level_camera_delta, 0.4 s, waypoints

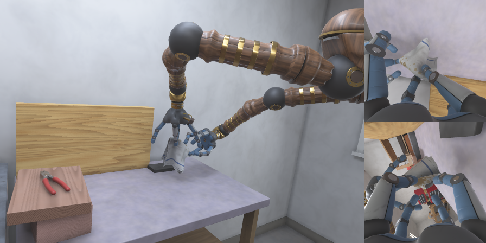R 86 342 1258, -69 26 -68, 71 46 -54, 61, tips 0 -40 179, 41 0 179, 0 40 179, -40 0 178. L 2 304 1179, 7 99 15, -10 15 -98, 0, tips 0 0 179, 116 0 177, -1 -19 181, -115 0 177. Camera 1385, 2 16 99, 99 -11 0

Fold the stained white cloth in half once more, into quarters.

R479510480500501500501t500500500i500500500m500500500r500500500 L500500500t500469478i500500500m501547462r499500500
